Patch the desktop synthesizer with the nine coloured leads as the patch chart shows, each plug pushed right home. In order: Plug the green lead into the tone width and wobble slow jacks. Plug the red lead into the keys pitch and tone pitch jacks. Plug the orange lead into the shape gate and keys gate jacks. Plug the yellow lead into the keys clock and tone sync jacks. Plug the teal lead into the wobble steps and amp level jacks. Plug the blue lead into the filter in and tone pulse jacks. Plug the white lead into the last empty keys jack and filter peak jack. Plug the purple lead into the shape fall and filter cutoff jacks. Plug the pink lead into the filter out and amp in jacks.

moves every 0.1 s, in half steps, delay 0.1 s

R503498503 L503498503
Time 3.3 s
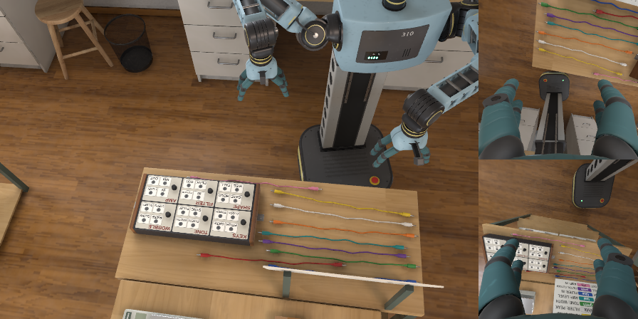C561 R499756448500600500600500506112t519434631i519566631m481566631r481434631e487717522 L590769398500600500400500494112t519566631i519434631m481434631r481566631e649727446

B501498499
B502493497
L500500503 B504485493
B506477490
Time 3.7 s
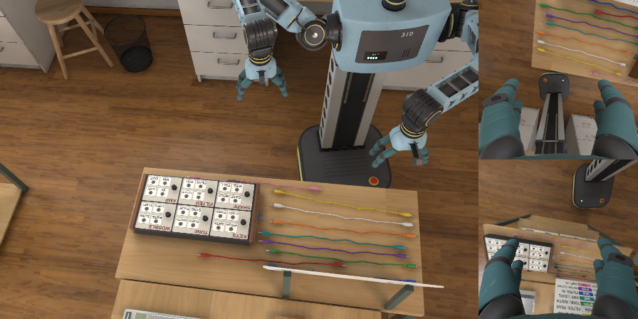C561 R498756448500600500600500505112t519434631i519566631m481566631r481434631e485717522 L589769397500600500400500494112t519566631i519434631m481434631r481566631e647727446

B509469486
B510462483
B512457481
B513452479
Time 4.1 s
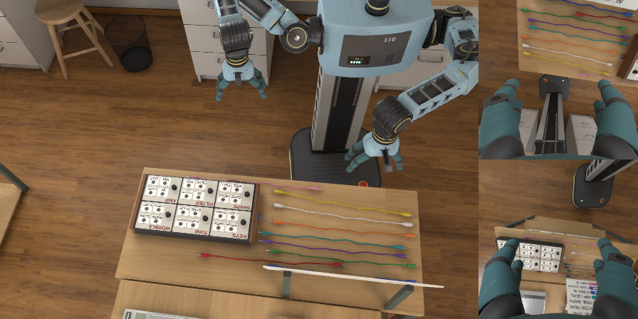C561 R477756448500600500600500500112t519434631i519566631m481566631r481434631e469717522 L566769392500600500400500500112t519566631i519434631m481434631r481566631e626727438

B514447476
B515443474
B516440473
B516438473
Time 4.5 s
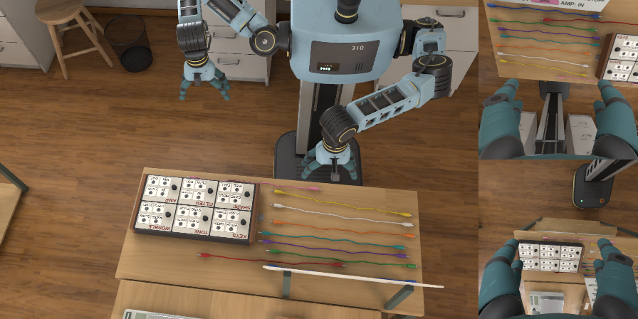C561 R449756449500600500600500493112t519434631i519566631m481566631r481434631e446717524 L533769388500600500400500507112t519566631i519434631m481434631r481566631e597727428

B516438472
B516438472
B516440473
B516442475
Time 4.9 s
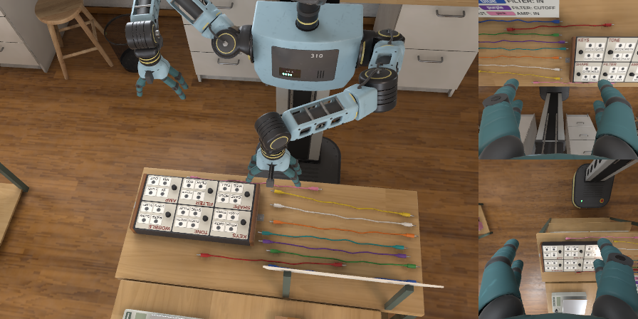C561 R421756453500600500599500486112t519434631i519566631m481566631r481434631e427717528 L501769385500600500401500514112t519566631i519434631m481434631r481566631e572727422

B515445476
B513449477
B512455479
B511461482
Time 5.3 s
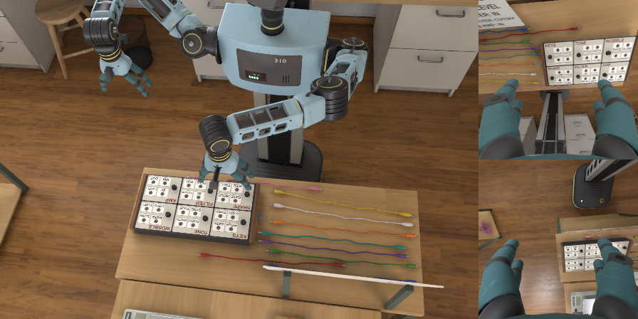C561 R394757458501600500598500479112t519434631i519566631m481566631r481434631e405717532 L469769385500600500402500521112t519566631i519434631m481434631r481566631e542727417

B509467485
B507474489
B505482492
B503489495
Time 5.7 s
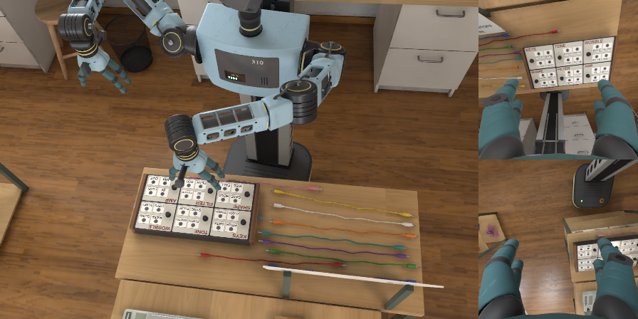C561 R379757462500600500597500475112t519434631i519566631m481566631r481434631e391717536 L451769386500600500403500525112t519566631i519434631m481434631r481566631e523726415

hold
hold
hold
hold
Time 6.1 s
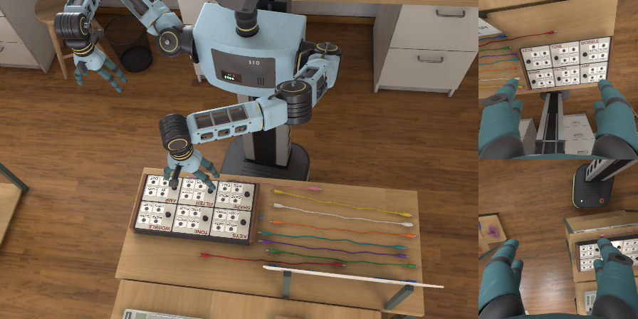C561 R378756463500600500597500474112t519434631i519566631m481566631r481434631e389717537 L449769387500600500403500526112t519566631i519434631m481434631r481566631e519726414

hold
hold
R503506503e499506499 L503506503e497508500
R506520503e499522499 L506520503e500522500
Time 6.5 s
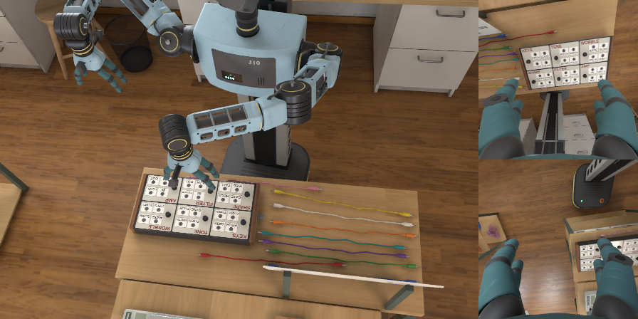C561 R377757463500600500597500474112t519434631i519566631m481566631r481434631e389717537 L448769387500600500403500526112t519566631i519434631m481434631r481566631e519727415

R506538503e499538499 L506538503e499540499
R503556500e497550500 L504556501e499554499
R501562501e499556499 L501562501e499558499
R501562501e499558499 L501562501e499560499
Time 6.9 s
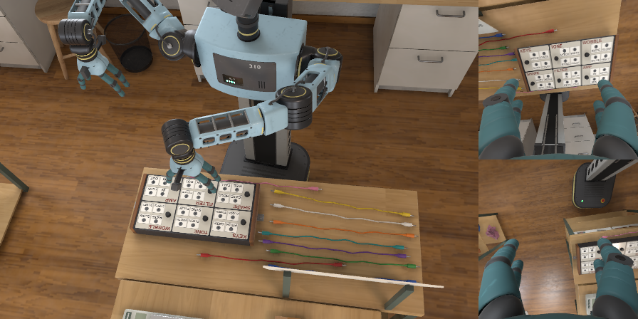C561 R378763463500600500597500474112t519434631i519566631m481566631r481434631e389722537 L449776387500600500403500526112t519566631i519434631m481434631r481566631e519732414

R503556503e499556499 L503558503e497558500
R503552503e499556499 L504554501e497556500
R504544501e500552497 L504544501e494552503
R504528501e498540496 L503528503e493540505
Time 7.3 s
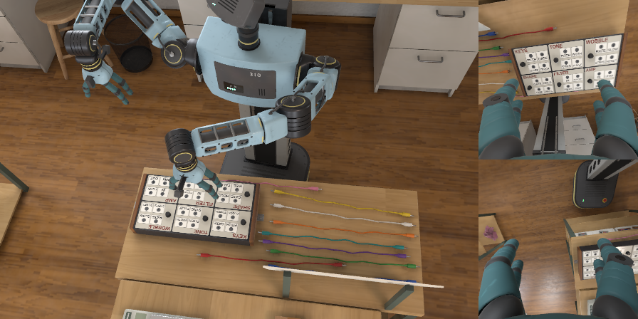C561 R377774463500600500597500474112t519434631i519566631m481566631r481434631e389733537 L449787387500600500403500525112t519566631i519434631m481434631r481566631e519743414

Re500522497
hold
hold
L504500501
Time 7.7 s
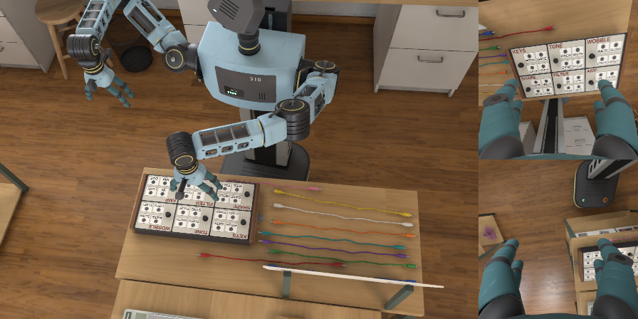C561 R378775463500600500597500474112t519434631i519566631m481566631r481434631e389736537 L449788387500600500403500526112t519566631i519434631m481434631r481566631e519746414

R501500501
hold
hold
R507500498497496497500
R515502489492488490500e493506499
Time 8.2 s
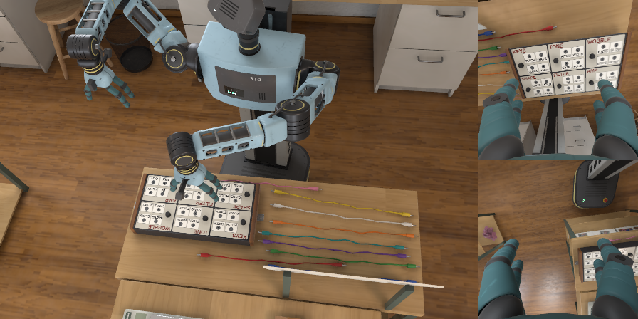C561 R377776463500600500597500474112t519434631i519566631m481566631r481434631e389736537 L449788387500600500403500526112t519566631i519434631m481434631r481566631e519746414

R524506476485478481500e487512496
R535508462476468473500e480518495
R544506448466456463500e473528494
R556500435454448455500e469534493
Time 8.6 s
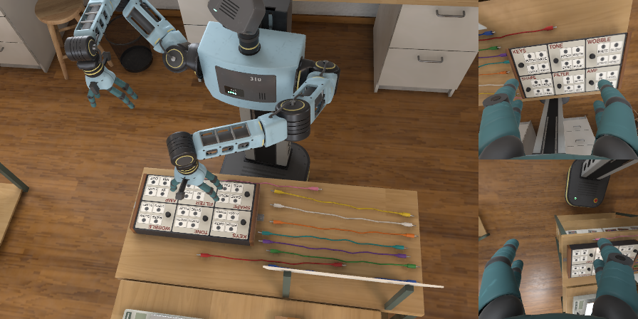C561 R381777458512599492598487488112t519434631i519566631m481566631r481434631e387738537 L449788387500600500403500526112t519566631i519434631m481434631r481566631e519746414

R567488423439440448500e463544490
R574472413425438443500e458552486
R576450404409438442500e454558482
R570430396395444440500e451566477
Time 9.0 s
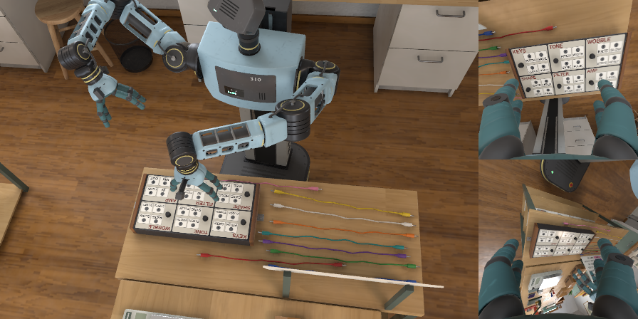C561 R393775445545584471588462529112t519434631i519566631m481566631r481434631e381744535 L449788387500600500403500526112t519566631i519434631m481434631r481566631e519746414

R559408391383454442500e450568468
R539390389374468442500e450574460
R513378388371488442500e453576454
R483378385374510445500e455580443
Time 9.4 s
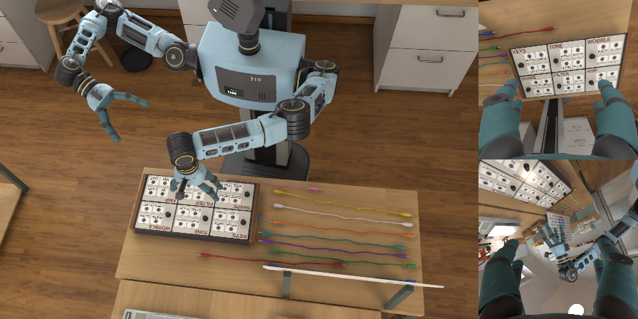C561 R403759427577536448562471573112t519434631i519566631m481566631r481434631e373754530 L449788387500600500403500526112t519566631i519434631m481434631r481566631e519746414

R455390378383532447500e460576437
R430418369402554454500
R415454358424568458500
R414500348453578468500
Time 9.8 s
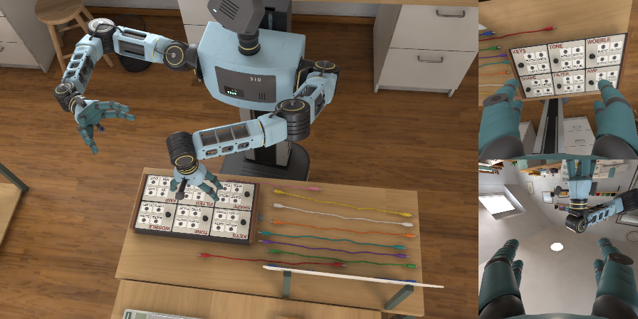C561 R393739403565469431573502568112t519434631i519566631m481566631r481434631e365770516 L449788387500600500403500526112t519566631i519434631m481434631r481566631e519746414

R429550338483578480500e483566403
R458598332511572494500e491556397
R501638333534558510500e499548394
R541668340552542526500e507542388
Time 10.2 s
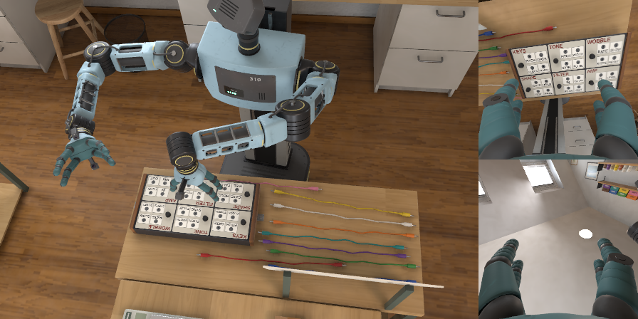C561 R383748379534460415593499538112t519434631i519566631m481566631r481434631e363778505 L449788387500600500403500526112t519566631i519434631m481434631r481566631e519746414

R569682352567524539500e517528380
R577678368579506550500e525508371
R571654383584490560500e534480371
R568616410582470564500e542448368
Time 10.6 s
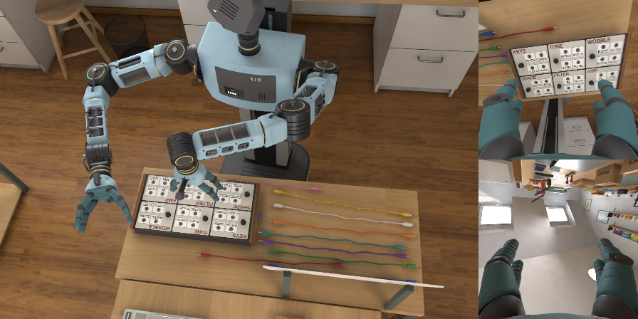C561 R393781352526506404596511527112t519434631i519566631m481566631r481434631e366783480 L449788387500600500403500526112t519566631i519434631m481434631r481566631e519746414

R571568443577452564500e552422374 Le497504500
R575518474565440559500e561404391
R574476499555436547500e569400403
R564454515545444530500e573404417
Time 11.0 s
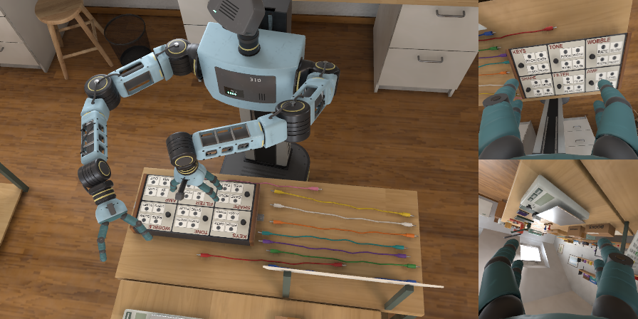C561 R403791344540548422580524555112t519434631i519566631m481566631r481434631e372774466 L449788387500600500403500526112t519566631i519434631m481434631r481566631e519746414

R551448522542458516500e573420431
R536454522538474505500e568438443
R528458523537486498500e563454452
R522464520531494496500e555464461
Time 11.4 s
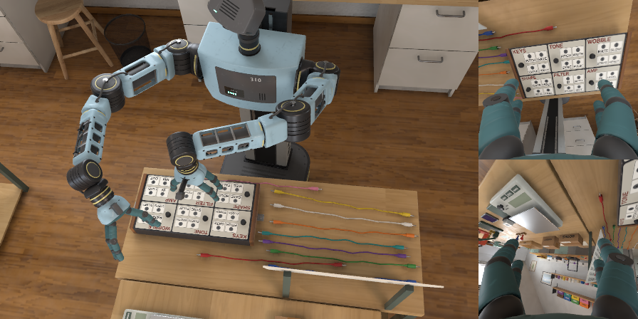C561 R411783348551569448562512578112t519434631i519566631m481566631r481434631e385758453 L449788387500600500403500526112t519566631i519434631m481434631r481566631e519746414

R521468519525498496500
R518474516518498498500
R513480512514498499500
R509488508
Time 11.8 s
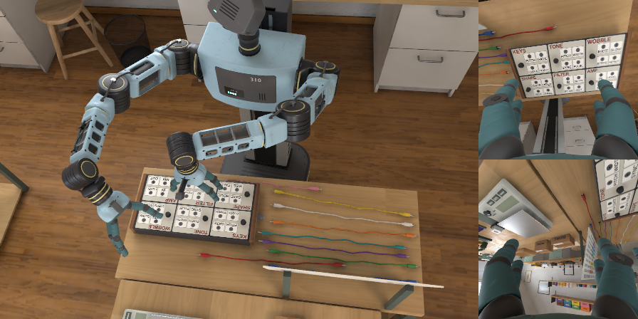C561 R414779351553573457561502579112t519434631i519566631m481566631r481434631e390755450 L449788387500600500403500526112t519566631i519434631m481434631r481566631e519746414

R506492505
hold
hold
hold
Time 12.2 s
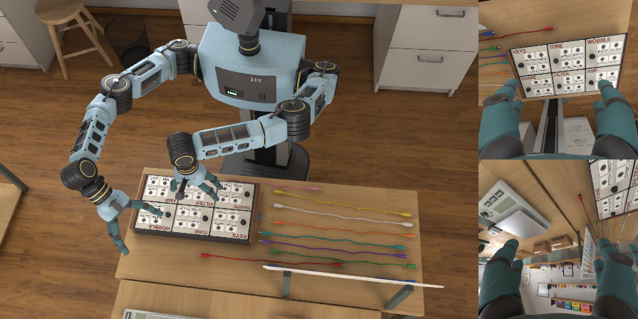C561 R414778351553574459560500580112t519434631i519566631m481566631r481434631e393754448 L449788387500600500403500526112t519566631i519434631m481434631r481566631e519746414

hold
hold
R504500504
R506498505
R506498505
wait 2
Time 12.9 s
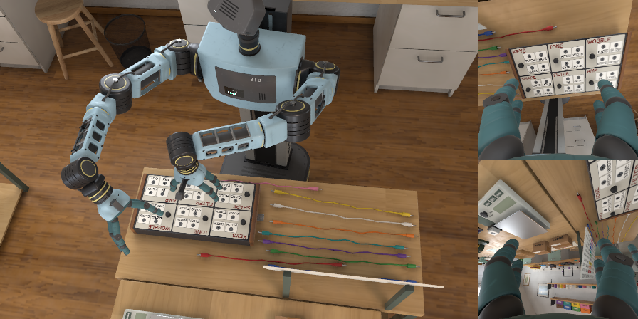C561 R414778352553574459560500580112t519434631i519566631m481566631r481434631e392754449 L449788387500600500403500526112t519566631i519434631m481434631r481566631e519746414

L507500501t500499500i500501500m500501500r500499500
L524504495500494500500t500488500i500512500m500512500r500488500
L548508489501486501500
L578514479500476503500t500489500i500511500m500511500r500489500
L603520472502468504500t500489500i500511500m500511500r500489500
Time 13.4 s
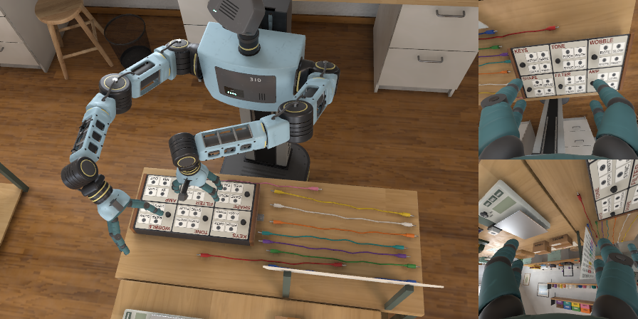C561 R414778352553574459560500580112t519434631i519566631m481566631r481434631e392754449 L451789386500600500403500523098t519557631i519442632m481442632r481558632e522746413

L622524467502462504500t500489500i500511500m500511500r500489500
R504498504 L631526465503460503500t500489500i500511500m500511500r500489500e622502484
L634526465503458503500t500489500i500511500m500511500r500489500
L634526465503458503500t500489500i500511500m500511500r500489500
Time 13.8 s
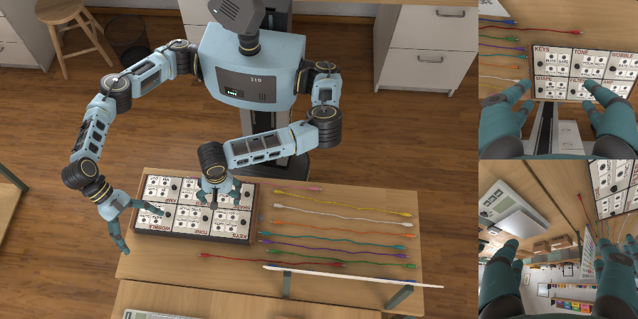C561 R415778351553574459560500580112t519434631i519566631m481566631r481434631e392754449 L472793380497600500400497501070t519542631i519456631m481456631r481544631e547745409

L636526464503458503500t500489500i500511500m500511500r500489500
L637528462503458503500t500495500i500509500m500509500r500490500
L637528462503458503500t500496500i500505500m500505500r500495500
L636528464503458503500t500497499i500504499m500504499r500497499
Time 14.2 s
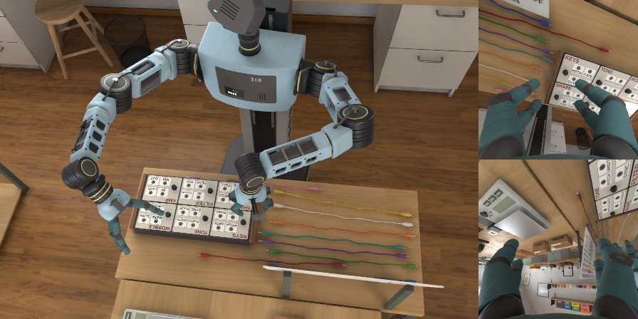C561 R415777352553574459560500580112t519434631i519566631m481566631r481434631e392754449 L493798374494600501403495477048t519532631i519467632m481467632r481532632e566749410

L636526464501458501500t500491498i500511497m500511497r500489497e589522530
L634526465501458501500t500500499i500501500m500501500r500499500
L634526465501458501500t500502500
L634528465503458503500t500504501i500496501m500496501r500504501
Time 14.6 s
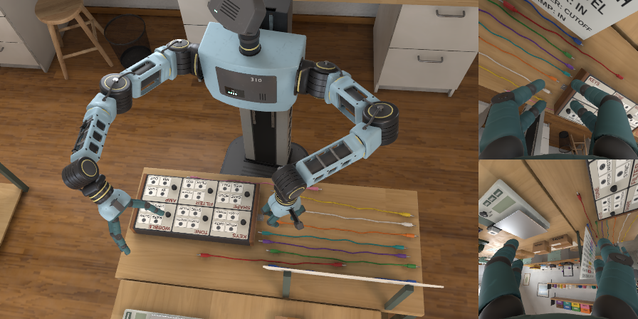C561 R415777352553574459560500580112t519434631i519566631m481566631r481434631e392754449 L513802368493600500410493457036t519526630i519474630m481474630r481526630e578752415

L633528464503458503500
L634528463503458503500
L633528464501458501500
L634528465501458501500
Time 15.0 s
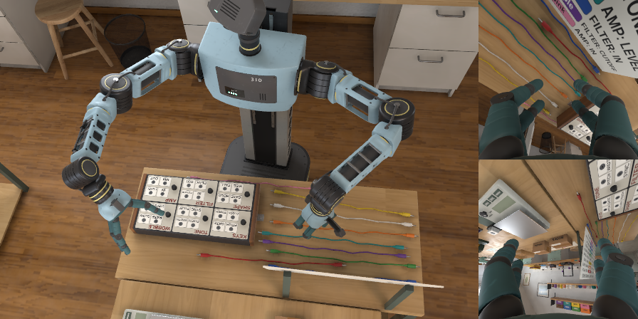C561 R415777352553574459560500580112t519434631i519566631m481566631r481434631e392754449 L535806362490599500423492437044t519530631i519470631m481470631r481530631e590758421

L634528465501458501500e532520527
L634526465501458501500
L633526464501458501500
L633526464501456501500
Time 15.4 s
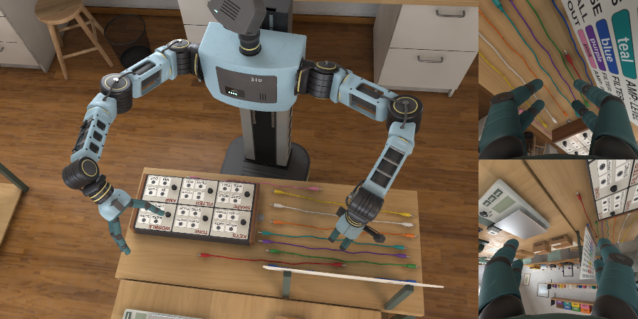C561 R415777352553574459560500580112t519434631i519566631m481566631r481434631e392754449 L559812355488599499443492418044t519530631i519470631m481470631r481530631e597763427

L633526464501456501500
L633526464501458501500
L633526464500458500500
L630528464500460500500
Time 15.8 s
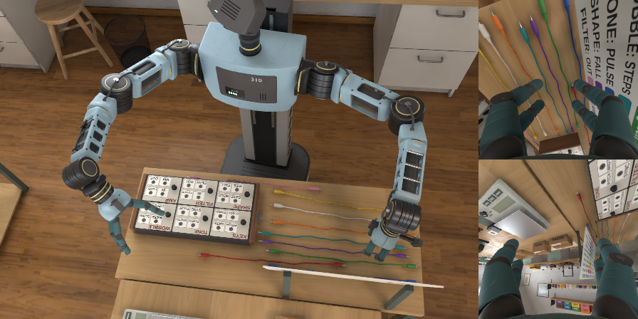C561 R415777352553574459560500580112t519434631i519566631m481566631r481434631e392754449 L579816350487599498462493408044t519530631i519470631m481470631r481530631e598765427

L617536469500464500500
R499500504 L602548474500472500500
L581562482499482499500
L563570487497490497500
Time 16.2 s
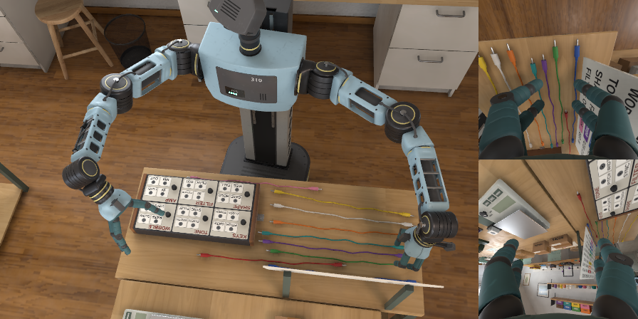C561 R415777352553574459561500580112t519434631i519566631m481566631r481434631e392754449 L599822344486599496482494402044t519530631i519470631m481470631r481530631e595767423

L545568492
L531558496
L518536498
L508518500
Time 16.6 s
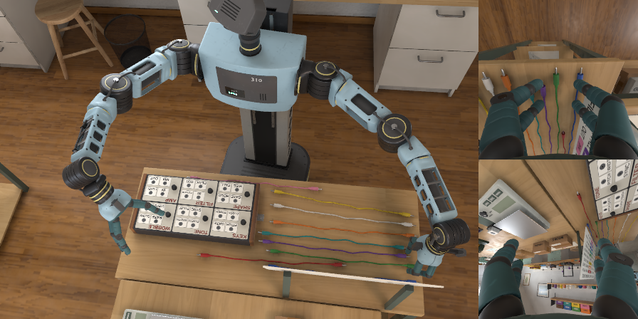C561 R415777351553574459561500580112t519434631i519566631m481566631r481434631e392754449 L608833343486599495486493401044t519530631i519470631m481470631r481530631e590773418

hold
hold
hold
hold
hold
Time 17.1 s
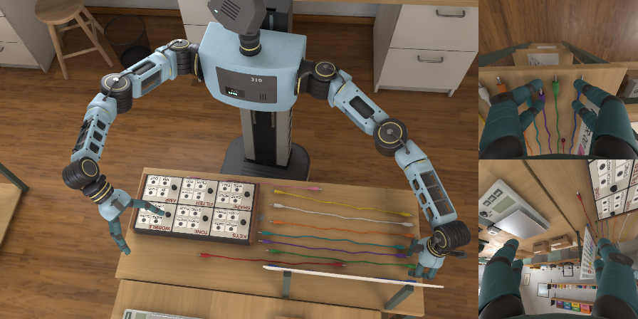C561 R415777352553574459560500580112t519434631i519566631m481566631r481434631e392754449 L610836342487599495486493401044t519530631i519470631m481470631r481530631e588775416

L495496506
L493494507
hold
hold
hold
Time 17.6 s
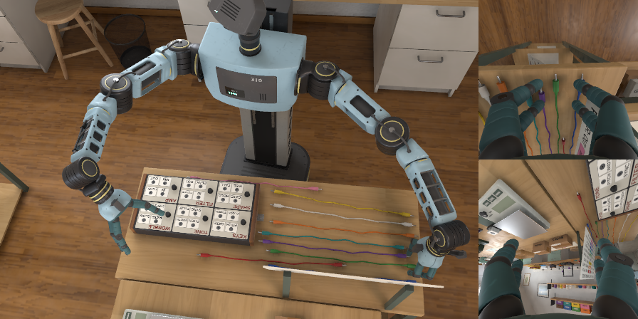C561 R415778352553574459560500580112t519434631i519566631m481566631r481434631e392754449 L609836342487599494486493401044t519530631i519470631m481470631r481530631e589774417

hold
Lt500488500i500512500
Lt500481500
Lt500481499i500512500
Lt500485498i500512499
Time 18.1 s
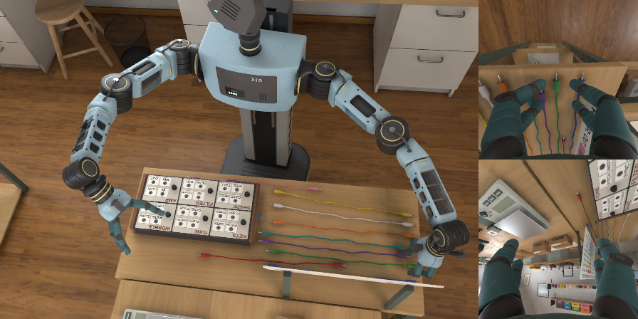C561 R415778352553574459560500580112t519434631i519566631m481566631r481434631e392754449 L609835342487599495486493401021t519516631i519479631m481470631r481530631e590774417

Lt500492499i500512499
Li500512498
hold
hold
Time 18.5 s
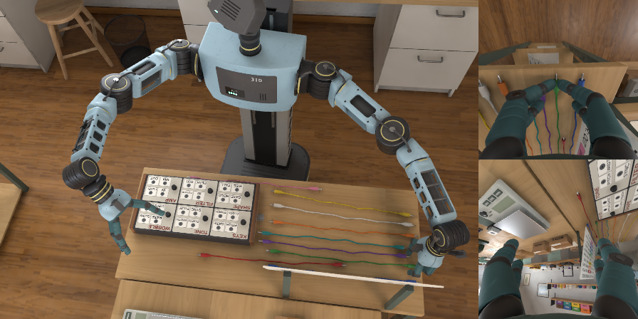C561 R415777352553574459560500580112t519434631i519566631m481566631r481434631e392754449 L609835342487599495486493401000t519506630i519492630m481470631r481530631e590774417

hold
L500508508501498501500t500498501i500503501m500505500r500495500
L502520510501496501500
L502528510m500505500r500495500
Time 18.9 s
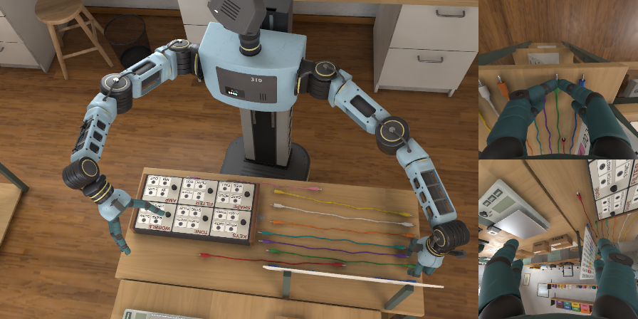C561 R415777352553574459560500580112t519434631i519566631m481566631r481434631e392754449 L609837343486599495487493401000t519506632i519493631m481473631r481527631e589775417

L500530506m500505500r500495500
L499524504m500505500r500495500
L499518504m500505500r500495500
L497512506m500504500r500495500
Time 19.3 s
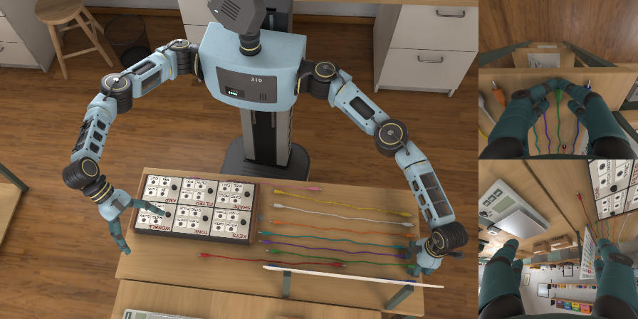C561 R415777352553574459560500580112t519434631i519566631m481566631r481434631e392754449 L609841343486599495488493401000t519506632i519493632m481480630r481522631e589777417

Lm500504500r500495500
Lm500504500r500495500
Lm500504500r500495500
Lm500504500r500495500
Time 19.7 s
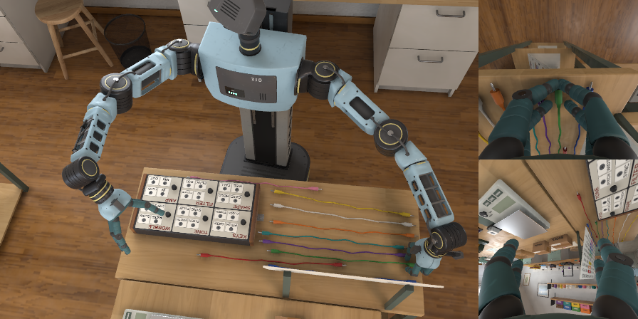C561 R415777352553574459560500580112t519434631i519566631m481566631r481434631e392754449 L609842343486599495488493401000t519505632i519495631m481484631r481516631e589777417

L499500501m500504500r500495500
Lm500504500r500495500
Lm500504500r500495500
Lm500501501r500499500
